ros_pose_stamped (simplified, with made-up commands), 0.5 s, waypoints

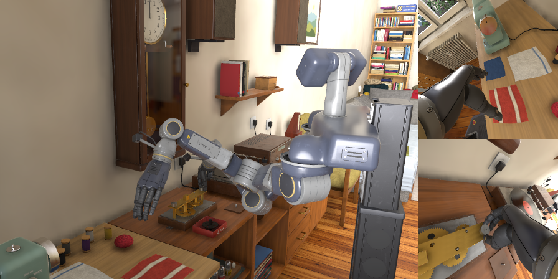R 573 -363 98, 0 1 -100, 52 -86 0, 13, tips 9 32 123, 24 63 125, 5 58 123, -10 43 56, -22 42 51. L 532 210 249, 12 -11 -99, 3 -99 11, 96, tips 15 12 123, 21 -106 124, 4 -106 125, -13 -107 122, -28 -104 102. Base. Camera -2 1128 709, 34 -91 -24, -94 -35 2
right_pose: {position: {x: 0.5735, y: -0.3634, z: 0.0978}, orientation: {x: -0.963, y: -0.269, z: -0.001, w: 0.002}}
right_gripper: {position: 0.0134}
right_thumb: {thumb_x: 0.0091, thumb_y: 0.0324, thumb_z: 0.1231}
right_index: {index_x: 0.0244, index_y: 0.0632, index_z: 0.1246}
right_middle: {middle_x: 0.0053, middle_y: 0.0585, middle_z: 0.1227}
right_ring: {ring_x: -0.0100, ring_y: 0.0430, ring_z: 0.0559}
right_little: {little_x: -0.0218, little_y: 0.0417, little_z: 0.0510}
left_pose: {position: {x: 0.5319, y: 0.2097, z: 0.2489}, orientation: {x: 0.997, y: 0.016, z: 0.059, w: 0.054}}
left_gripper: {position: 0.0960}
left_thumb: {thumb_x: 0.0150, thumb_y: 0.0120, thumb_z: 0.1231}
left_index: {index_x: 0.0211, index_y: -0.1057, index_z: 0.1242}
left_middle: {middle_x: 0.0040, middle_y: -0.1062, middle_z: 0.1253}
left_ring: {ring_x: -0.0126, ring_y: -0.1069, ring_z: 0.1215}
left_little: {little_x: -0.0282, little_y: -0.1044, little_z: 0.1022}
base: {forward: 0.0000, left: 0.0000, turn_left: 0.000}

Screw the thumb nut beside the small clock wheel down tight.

right_pose: {position: {x: 0.5775, y: -0.3603, z: 0.0989}, orientation: {x: -0.977, y: -0.215, z: 0.002, w: -0.001}}
right_gripper: {position: 0.0244}
right_thumb: {thumb_x: 0.0086, thumb_y: 0.0263, thumb_z: 0.1233}
right_index: {index_x: 0.0251, index_y: 0.0687, index_z: 0.1248}
right_middle: {middle_x: 0.0052, middle_y: 0.0657, middle_z: 0.1233}
right_ring: {ring_x: -0.0104, ring_y: 0.0425, ring_z: 0.0560}
right_little: {little_x: -0.0215, little_y: 0.0417, little_z: 0.0510}
left_pose: {position: {x: 0.5330, y: 0.2102, z: 0.2482}, orientation: {x: 0.997, y: 0.016, z: 0.058, w: 0.054}}
base: {forward: 0.0001, left: 0.0001, turn_left: 0.001}
